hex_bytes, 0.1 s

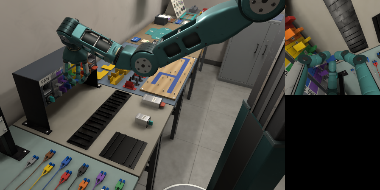R -235 480 764, -4 100 1, 11 2 -99, 12, tips 0 -14 153, 12 7 152, -13 8 153. Base. Camera 684, 4 58 82, 100 -7 0

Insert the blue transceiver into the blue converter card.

800800800800800800FFF800800800800800800800800800800800800
